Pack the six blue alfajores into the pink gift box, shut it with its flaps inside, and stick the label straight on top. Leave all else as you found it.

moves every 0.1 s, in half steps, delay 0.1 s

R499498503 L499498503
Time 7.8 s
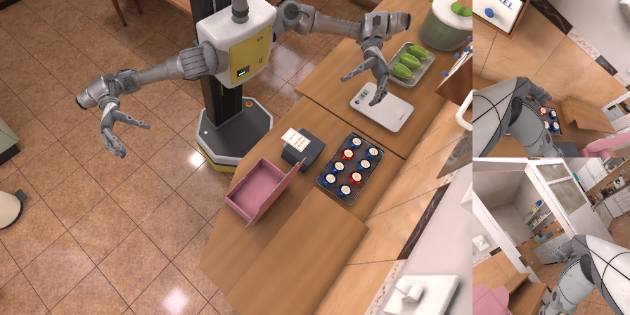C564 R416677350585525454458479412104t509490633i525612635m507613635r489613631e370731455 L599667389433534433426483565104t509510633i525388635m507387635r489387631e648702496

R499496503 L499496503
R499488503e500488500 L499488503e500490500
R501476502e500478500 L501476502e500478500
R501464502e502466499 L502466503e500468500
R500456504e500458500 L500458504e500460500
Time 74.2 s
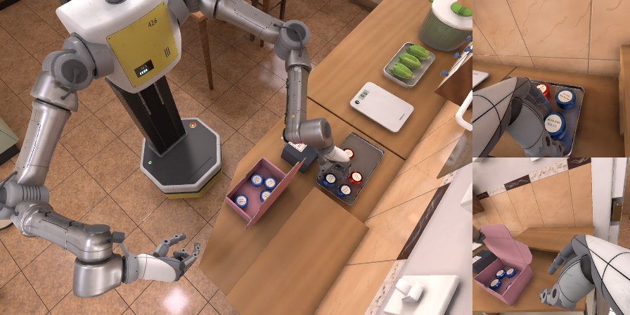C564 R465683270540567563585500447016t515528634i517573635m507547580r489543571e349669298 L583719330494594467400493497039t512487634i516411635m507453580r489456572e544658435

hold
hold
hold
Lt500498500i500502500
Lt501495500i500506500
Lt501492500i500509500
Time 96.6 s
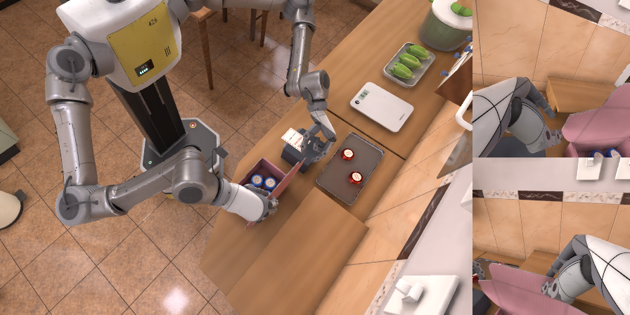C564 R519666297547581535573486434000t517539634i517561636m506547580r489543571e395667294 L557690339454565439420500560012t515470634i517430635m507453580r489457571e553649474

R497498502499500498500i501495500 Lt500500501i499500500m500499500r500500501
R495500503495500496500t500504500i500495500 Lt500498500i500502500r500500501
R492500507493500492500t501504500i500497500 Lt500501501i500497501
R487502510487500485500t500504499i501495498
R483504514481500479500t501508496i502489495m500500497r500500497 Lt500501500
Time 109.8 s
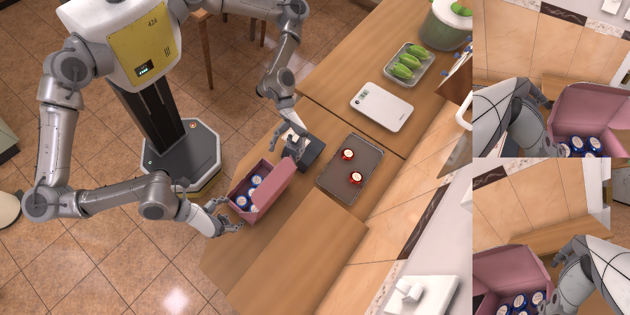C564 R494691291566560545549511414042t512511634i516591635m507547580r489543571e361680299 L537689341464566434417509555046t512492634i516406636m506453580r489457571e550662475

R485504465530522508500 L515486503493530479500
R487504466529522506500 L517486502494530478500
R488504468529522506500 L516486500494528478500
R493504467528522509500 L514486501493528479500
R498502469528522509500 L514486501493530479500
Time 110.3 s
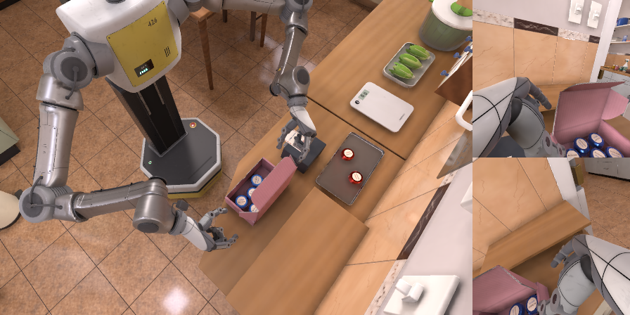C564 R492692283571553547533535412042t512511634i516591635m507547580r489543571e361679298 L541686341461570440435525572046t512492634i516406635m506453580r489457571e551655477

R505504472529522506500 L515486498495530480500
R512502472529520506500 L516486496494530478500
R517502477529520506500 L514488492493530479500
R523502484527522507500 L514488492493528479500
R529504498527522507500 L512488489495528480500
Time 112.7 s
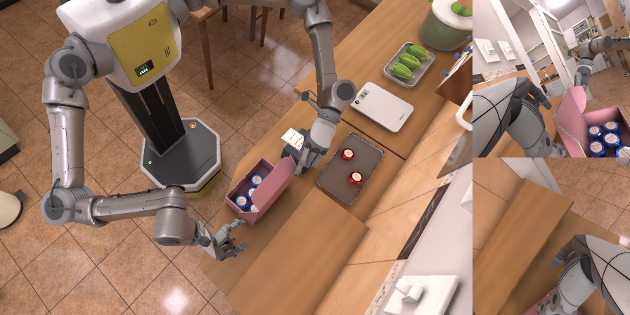C564 R502694277580540544500573432042t512511634i516591635m507547580r489543571e377678297 L544678327465584459524551583046t512492634i516406635m506453580r489457571e551628450

hold
hold
R493496516500502500500 L482498501498502501500
R486494529500504500500 L467500498
R491496533500504500500 L465500495498502501500
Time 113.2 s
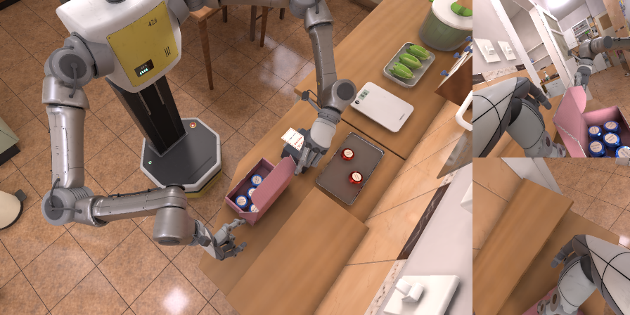C564 R501694278581540543500574432042t512511634i516591635m507547580r489543571e377679297 L543678327465584458525551582046t512492634i516406635m506453580r489457571e551628450

R501496530 L470498492
R510498526 L477498488
R516498523 L482498485
R515498519 L486498483
R513498515 L485498486t500499500
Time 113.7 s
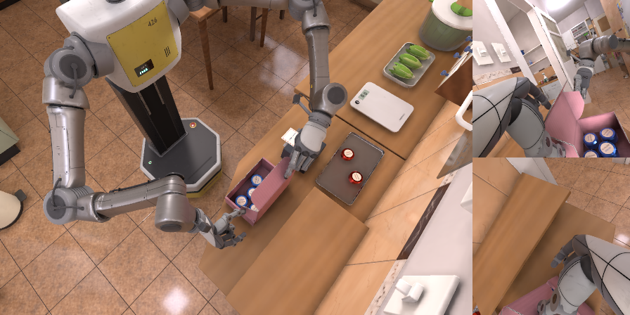C564 R502694285581540542498574432042t512511634i516591635m507547580r489543571e377681298 L537678324464583458525552582047t512493634i516406635m506453580r489457571e551629448

R505502513500496500500 L485502497496504498500
R495504512500492500500 L484508512490506494500i500501500
R487508514500488500500t500499500 L479512524484510493500t500495500i500506500m500500499r500500499
R485512518500486500500 L475512528483512491500t500493500i500508500m500500496r500500497
R485516518500484500500 L471516530483514491500t500494500
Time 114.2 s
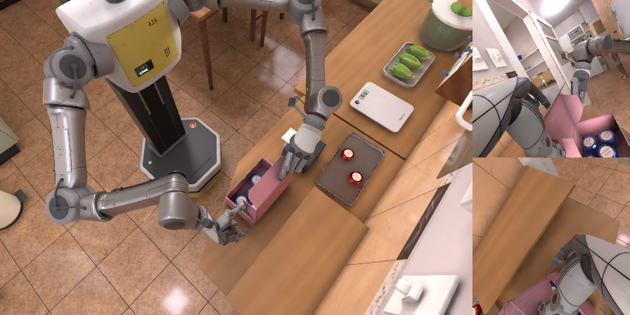C564 R502695288579540547503574432042t512511634i516591635m507547580r489543571e376681298 L532680325465582454532557576045t512491634i516408635m506453579r489457571e552635451

R485518518500484500500 L471518530483518491500t500494500i501507500m501500497r500500497
R487520517500482500500 L471522530483520491500t500496500i501505500m501500497r500500497
R487522517500482500500 L470526529485520490500t499499500i501503500m500500497
R488524516498482501500 L474530527487520489500t499500500r500499498
R491524512498484501500 L475532526489520488500t499501500i500501500m500500501r500499500
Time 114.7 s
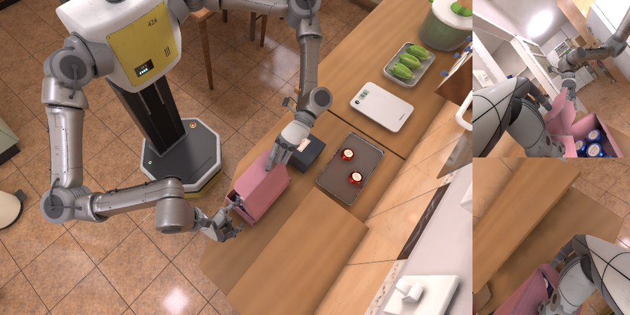C564 R499700293571540558512574434043t512511634i516591635m507547580r489543571e373682299 L525684331465578448546562563040t512488634i516411635m507453574r489457566e552643455

R493518495500490500500 L478530522490520487500t499501500i500501500m500500502r500499501
R495510475 L480530518492518486500t499501500m500500503r500500502
R503502461 L483530514492516486500t499501500i500501500r500500502
R511498459 L485528513495514487500t499500500m500500502r500501502
R510496473 L492518509498510492500t499500500m500500502
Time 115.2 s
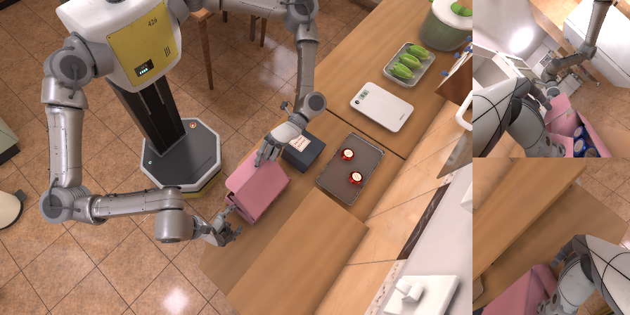C564 R498705288567540563517574435043t512510634i516591635m507547580r489543571e375681298 L520693336466577447564560547043t512491634i516409635m507453576r489456568e552648456

Li500501500r500500502
Li500501500
L498498501500500500500
R503498501 Lm500500501
R518498495500502500500
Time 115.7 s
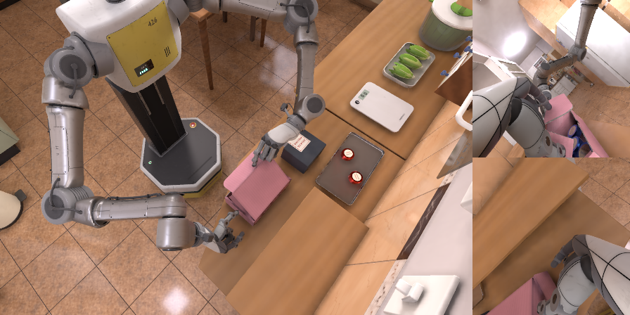C564 R499704286567540563517574434043t512510634i516591635m507547580r489543571e375681298 L519695337466578447567559545044t512491634i516409635m507453578r489456570e552648455

R533498493
R540498509501504502500
R537498529504504502500 Li500501500
R535498542501502502500e534504503
R531500542497500499500 L498498504
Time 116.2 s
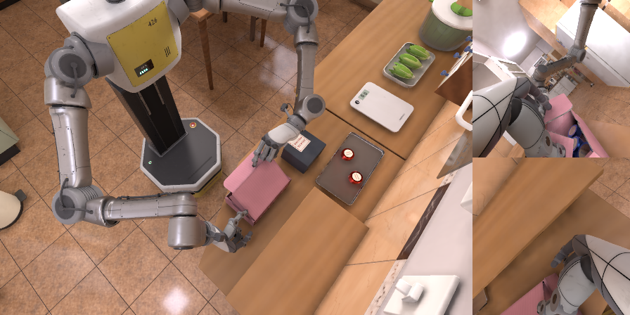C564 R507705287567540562515575435043t512510634i516591635m507547580r489543571e383681298 L519695337466578447567559545044t512491634i516408635m507453579r489456570e552648455

R522502534496498498500 L500490509499494503500
R513502523 L503480514499488505500
R503502514 L503472521498480508500
R500500507 L499466526498474513500
L495466528499470514500t500501500i500497500m500500501r500501501
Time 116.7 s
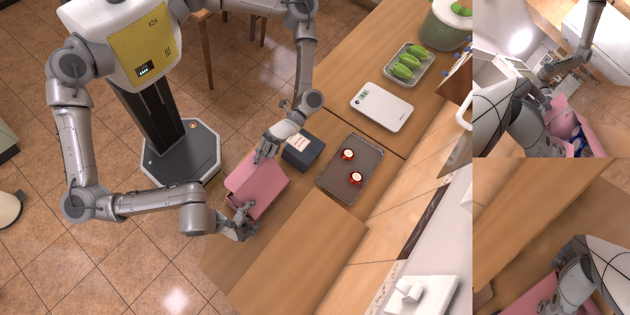C564 R512705294567541562516574434043t512510634i516591635m507547580r489543571e387683299 L520691339468577444561562549044t512491634i516409635m507453579r489456570e552648461

Rt500501500 L492472526497468515500
L488476523497466515500m500500501r500500501
L484480521497466515500
L481480515497466515500
Rt500501500 L481482511497466515500
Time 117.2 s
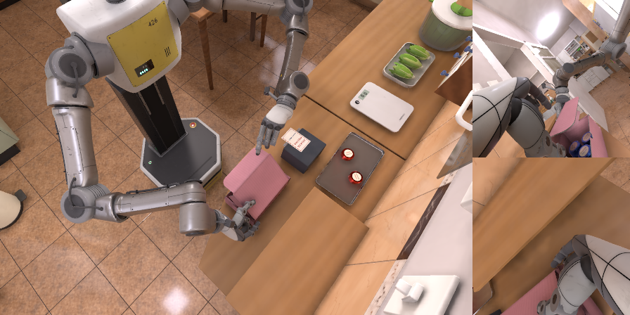C564 R512705294567540562516574434043t512510634i516591635m507547580r489543571e387683299 L518684345476572435533569564046t512492634i516407635m507453580r489456571e550661480

L480482505497466515500
Rt500502500 L478482499497466515500
L475484489496466516500
L476486482496466516500
L473486474497466515500
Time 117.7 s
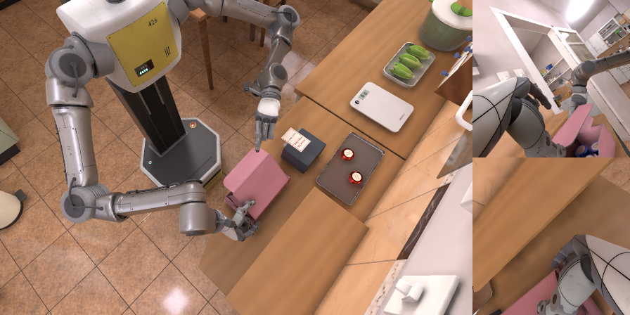C564 R512705294567540562516574434043t512510634i516591635m507547580r489543571e387683299 L513680344487568428502573568046t512492634i516406635m507453580r489456571e541684480

L472486468497466515500
L467488462497466515500
L464490456497466515500
L457488449497466515500
L451490443499466514500
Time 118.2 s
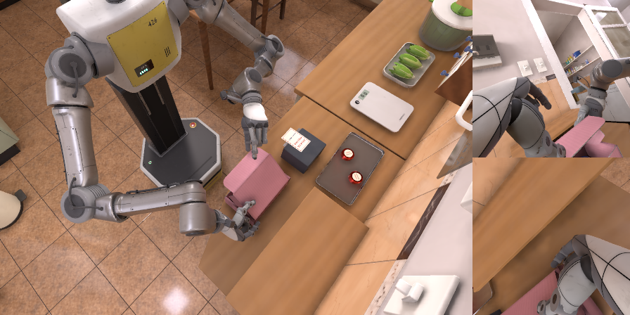C564 R512705294567540562516574434043t512510634i516591635m507547580r489543571e387683299 L507677335499566425471572563046t512492634i516406635m507453580r489456571e526703459

L447490440499466514500e418540381
L449490444498468513500e419528390
L460492454499476510500e434516413
Rt500502500 L470494468499484505500e455508441
L485496486499492503500
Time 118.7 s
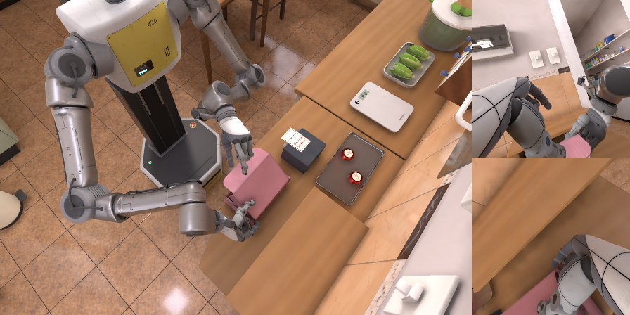C564 R512706294567540562516574434043t512510634i516591635m507547580r489543571e387683300 L497675322510566425448567553046t512492634i516406635m507453580r489456571e510710438

hold
Rt501503500
hold
R499498503498498501500 L499500498
R500498504497496499500 L504510486500498500500e511488496
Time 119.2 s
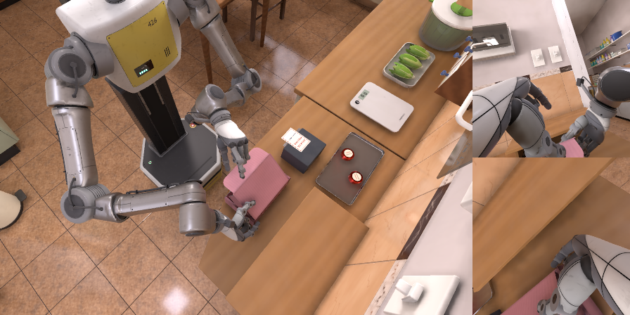C564 R512705294567540562516574434042t512511634i516591635m507547580r489543571e387683299 L495675320512566426445567551046t512492634i516406635m507453580r489456571e507710434

R500500504497492499500 L508522477497494499500e519482494
R500500504 L507534484e510494506
Rt500501499 L501542497496498498500e498512520
L501538502495500496500e492518523
L504528500493500492500e493516520
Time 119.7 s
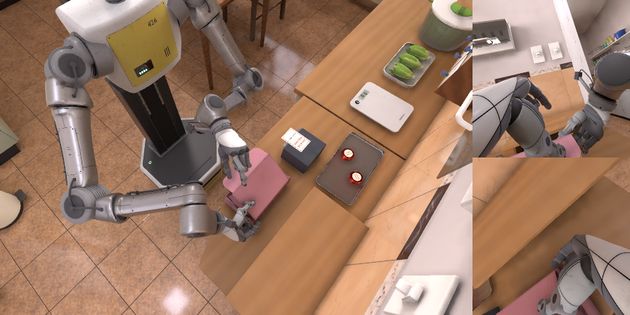C564 R512706294565541564518573434040t512513633i516591635m507547580r489543571e387682299 L496683316515564425445569548046t512492634i516406635m507453580r489456571e508711437

Rt500498501 L508524498493500492500e487516517
L510520494493500492500e483518514
Rt500498501 L512516493494502494500t500500499e487512510
L511514491e496504505
L514510492
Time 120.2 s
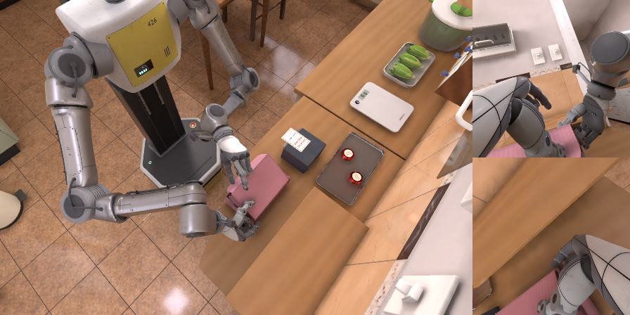C564 R512706295565541564519573434042t512511634i516591635m507547580r489543571e387682299 L499688314518560422449574545046t512492634i516406635m507453580r489456571e506714439

Rt500498500i500499500 L514508492
R499500505495496499500t500503500i500494500m500500499r500500499 L507510496
R499500505488494495500t500507500i500490500m500500496r500500497 L499518503
R497502506485492495500t500507500 L495522507499500498500
R495504507483490494500t500505500m500500497r500500497 L493522508t500500501
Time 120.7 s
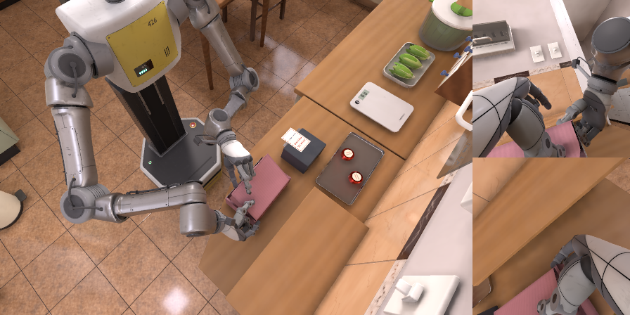C564 R512706295564543564521570432039t512513634i517588635m507547579r489544570e387682299 L501691313518560422449574545046t512492633i516406635m507453580r489456571e505714440

R496504509483492494500t500502500i500495500m500500497r500500497 L493518508
R496504509485494495500t500501500i500497500m500500497r500500497 L494518513501500502500
R497504506491496496500t500499500i500499500r500501498 L494520538508498509500t500497500e503508526
Rm499500500r500501500 L493522560515498519500e510508538
R500502504497498499500t500499500i500503500m500500502r500500502 L489526553520500523500
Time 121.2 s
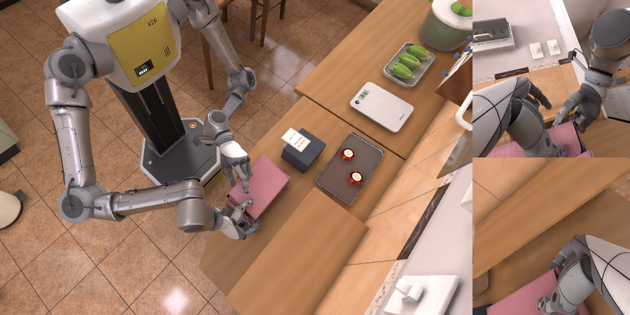C564 R511707296562547562529560425036t513514634i517585636m507547574r489544565e385684300 L499697317517562423448572546047t511493634i516406635m507453580r489456571e503717445

R499502503495498499500t500498500i500505500m500500503r500500503 L486528531520502523500
R497496499495498499500 L486528515518500520500
R496490493495500499500t500498500i500503500m500500505r500499505 L488528511517500518500
R488488484496500498500t500498500i500502500r500499504 L490526510516500516500
R480494477 L493524508513500515500
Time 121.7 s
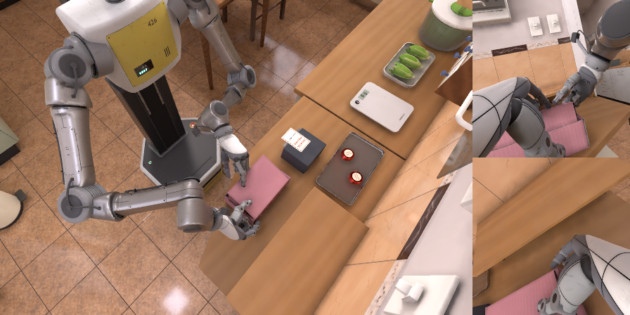C564 R510706294562549561530557423040t512512634i517590636m507547579r489543570e383683299 L495706325503576435435551557046t512491634i516405635m507453580r489456571e502719448

R471498470 L496518505511500512500i500502500
R467498466 L498514504508500509500e506494494
R467496466 L499510503505500504500
R471498470 L499506503i500503500
R484498484 L499502503
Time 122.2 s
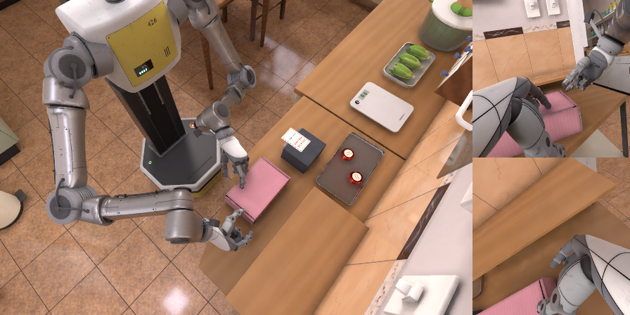C564 R504706286563549561531556423042t512511634i517591636m507547580r489543572e378681298 L494711326496580441431541560046t512491634i516405635m507453580r489456571e503718448

R494496497
R499496503 Li500503501
hold
hold
hold
hold
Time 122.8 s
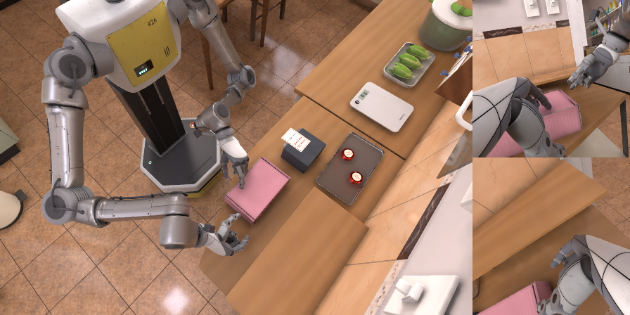C564 R501706284562549561531556423042t512511634i517591636m507547580r489543572e376680298 L494711326497581441431541560045t512491634i516406636m507453580r489456571e503718448

R502498503
hold
Li500502499
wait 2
R499480503t499495500i500505500 L500482504t500498500i500503500
R499464505497498499500t499492500i500509500 L502464508t501494500i500506500
R497450511491490496500t499489500i500511500 L516450528497498495500t501491500i500508500
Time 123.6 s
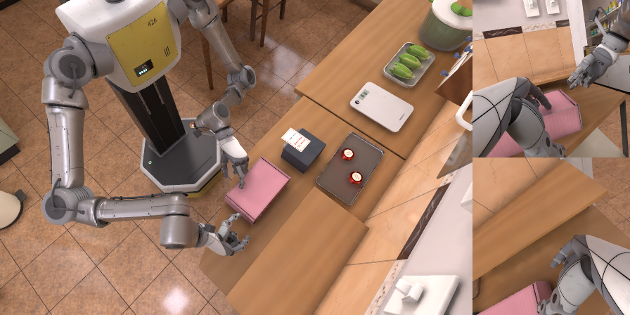C564 R502705284562549561531557423044t512510634i516592636m507547580r489543572e376680298 L494710326497581441431541560044t512491634i516408635m507453580r489456571e503718447

R493450520483482494500t499491500i500508500 L530448552495496487500t502490500i500510500e529490527
R492462526477476492500 L544464576494492481500t501491500i500510500e534496559
R493478527474474492500 L553482592493492476500t501493500i500510500e529502587
R493488527473472490500 L557496599492492474500t501494500i500504500e521504605
R491492528475472489500 L557498596491492473500t500498500i500504500e516498613
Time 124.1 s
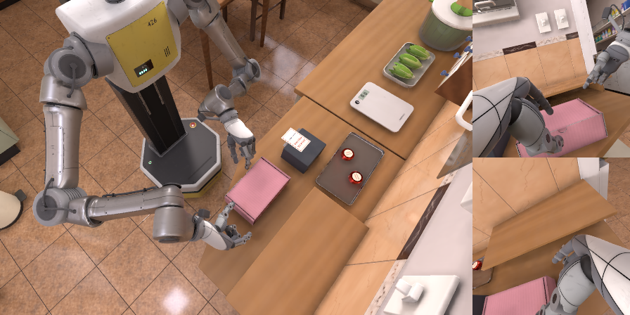C564 R500696288556555562546542422062t510498634i516604636m507547580r489543572e374676296 L503700340509578438435552555024t514478634i516423635m507453580r489456571e509717458

R491494528475474489500 L557500596491490473500t500499500i501504500m500500499r500500499e511494616
R491494528475474489500 L557500596492490474500t500501500i500500501m500500501r500500501e506488619
R491492528475474489500 L563504593491490473500t500497500i499501500m500500501r500500501e501484619
R491492528476472491500 L568508588490490471500t500496499i500503499m500499500r499500500e495480616
R491492528474472492500 L577518574490490471500t500499500i500501500r500500499e487482602
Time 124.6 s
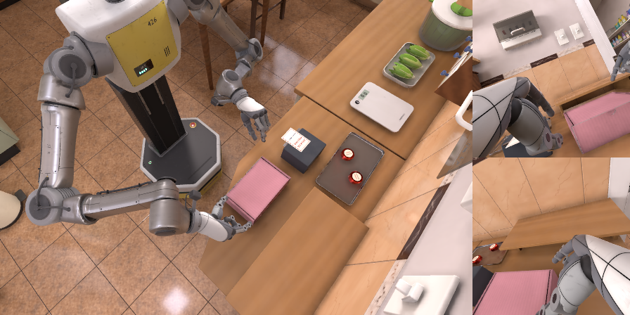C564 R497694295546565560567519428062t510498634i516604636m507547580r489543572e369675296 L519700364532568434445570546020t514475634i517425636m507453580r489456572e511715488

R490492527473474490500 L578524557491492473500t499500500i500501500e484484581
R490494527475474489500 L565524534493494479500t500496499i500504499m500500499r500500499e486492547
R492494526479476491500 L546520515495496487500t500500501i499500500m500501501r500500501e490498519
R493496520484480493500 L524512505t500500501r500500501
R494496513488486495500 L508504502499498498500m500500501
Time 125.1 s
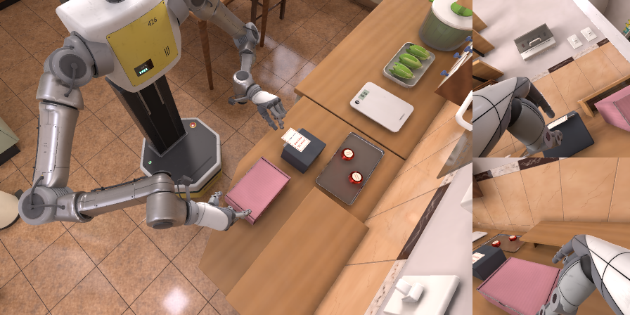C564 R495693302538574555583498444062t510498634i516604636m507547580r489543572e366673295 L537704376548556432458582538014t515471634i517429635m507453579r489456571e508712506

Li500499500
R498496504 L497498502
hold
hold
L505498497t501497500i500502500
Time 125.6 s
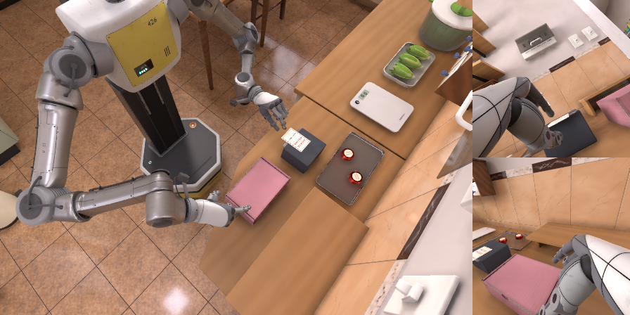C564 R494693303537577553586493450062t510498634i516604636m507547580r489543572e366672295 L538705376549555433458583537017t515473635i516426635m507453580r489456572e508712506

L513498490t501493500i500505500
L523498480
L529498474t501494500i500505500
L527498478t501495500i501505500e520496475
L517498486t501495500i501505500e515496482
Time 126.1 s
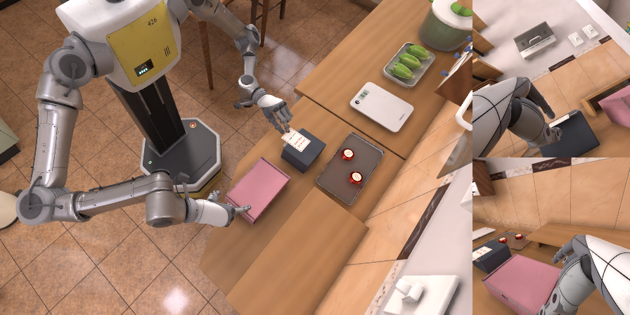C564 R494693303537576553586494450062t510498634i516604636m507547580r489543572e366672295 L542705372549555433458583537007t516466635i516431636m507453580r489456572e510712502

L509498495t501495500i501505500e508498491
Lt501495500i500505500e503500494
Lt501495500i500505500
Lt501495500i500505500
Li501506500
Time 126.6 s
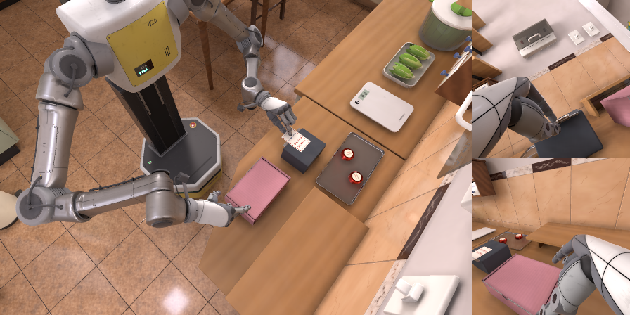C564 R494693303537576553586493450062t510498634i516604636m507547580r489543572e366672295 L545705370549555433458583537000t517457635i517440636m507453580r489456572e512712500

L498496501t500497499i500504499r500500499
L498490501t501493497i502508497m500500497r500500498
L498482501t501488495i502511495r500500497
L498466501t501489496m500500496r500500497
L497450502t501489496i502511496m500500497r500500497
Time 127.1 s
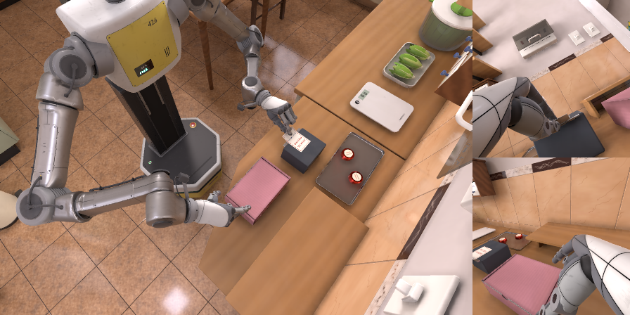C564 R494693303537576553586494450062t510498634i516604636m507547580r489543572e366672295 L545703370549555433458583537000t518454634i518442635m507453578r489456569e513711500

L497442502t501490497m500500497r500500497e531478489
L495442496t501490497m500500497r500500497e533478481
L483448475t500490497m500500497r500499497e528490456
L468458452t501491497m500500497r500499497e516506427
L452478428499498498500e501522401
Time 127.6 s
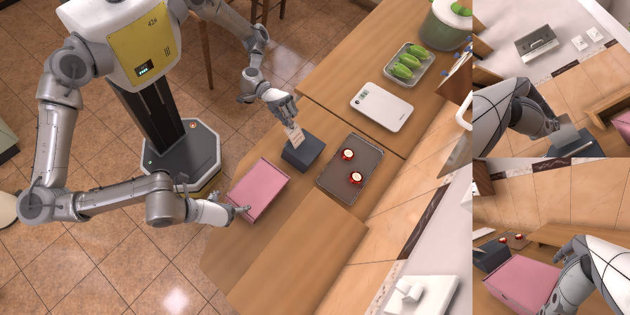C564 R494693303537576553586494450062t510498634i516604636m507547580r489543572e366672295 L543689367549555432458583537000t518454634i519442636m507453573r489456564e520708491

L441496414t501491496m500500497r500499497e485530389
L436506408500498500500e476530385
L436508408e469524386
L437508409500498500500t501490497m500499498r500499499e465518391
L438508408e463512395
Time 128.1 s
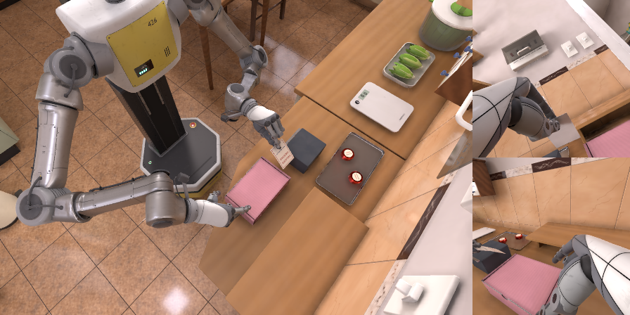C564 R494693303537576553586494450062t510498634i516604636m507547580r489543572e366672295 L528689343551555433458583536000t518454634i519442636m507453569r489454561e513715462

L440508412e461506400
L443508417500500500500e462500409
L457504437e469496430
L470502460e480496454
L486500483
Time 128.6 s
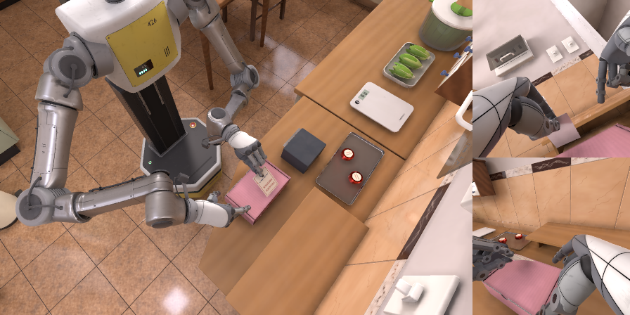C564 R494693303537576553586494450062t510498634i516604636m507547580r489543572e366672295 L514691322552555434458583536000t518454634i519442636m507452568r489454560e504715442

hold
hold
hold
hold
hold
hold
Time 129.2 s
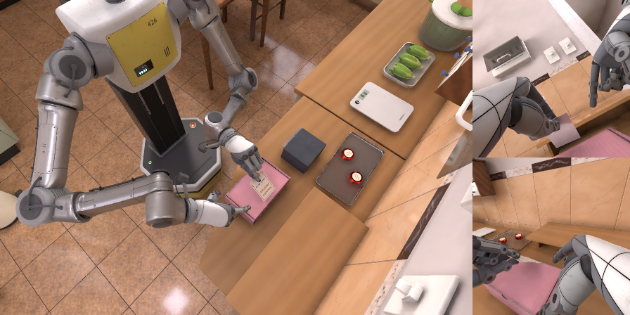C564 R494693303537576553586493450062t510498634i516604636m507547580r489543572e366672295 L513691321551555434458583536000t518454634i519442636m507452568r489454560e504715441

L502498503
hold
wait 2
L499504503
R501498506 L498510504
R509502516497500499500 L497520506
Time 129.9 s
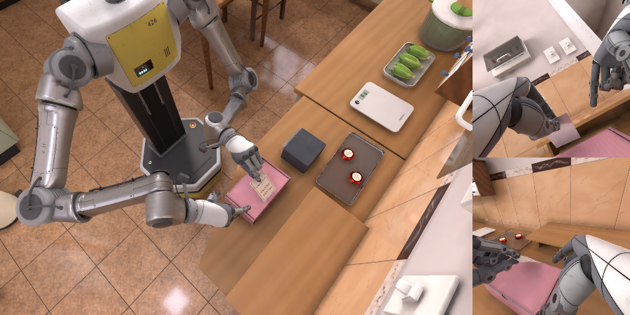C564 R494693303537576553586494450062t510498634i516604636m507547580r489543572e366672295 L513692321551555434458583536000t518454634i519442636m507452568r489454560e504715441

R519506529495498499500 L495526507
R532514548492496498500 L494528510
R545520566487496498500 L493526511
R550530571486498496500 L491526512
R546538564489498497500 L492524509
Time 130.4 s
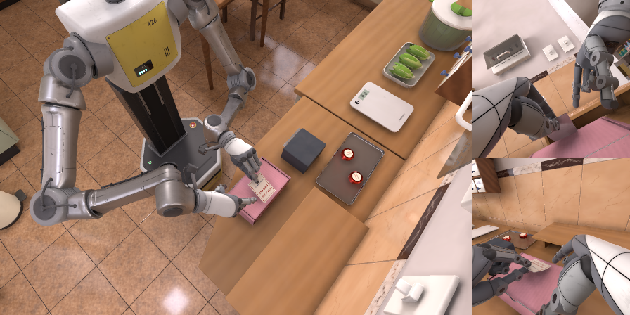C564 R500696311537579549587490452062t510498634i516604636m507547580r489543572e372678297 L512698322551555434458583536000t518454634i519442636m507452568r489454560e502718445

R528544541492498498500 L492518507e500502504
R514544520 L496510505
R505536504 L498504504
R503524501 L499500503501500502500
R501512502 L499498503
